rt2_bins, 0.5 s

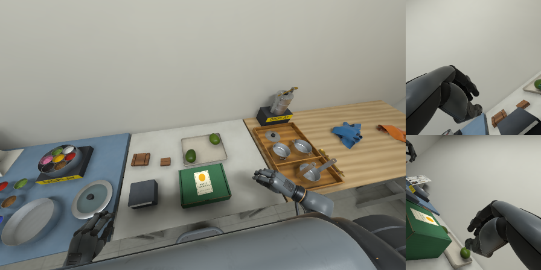R 310 -296 175, 59 49 -64, 43 49 76, 14, tips 17 32 123, 25 62 125, 6 62 124, -13 40 67. L 245 292 226, 76 -13 -64, -63 11 -77, 17, tips 17 -30 123, 25 -63 125, 6 -63 124, -13 -40 67. Base. Camera 125 -13 770, 62 -11 -77, -17 -98 0

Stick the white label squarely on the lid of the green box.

1 128 128 128 128 128 128 219 128 128 128 128 128 128 128 128 128 128 128 128 128 128 128 128 128 128 210 128 128 128 128 128 128 128 128 128 128 128 128 128 128 128
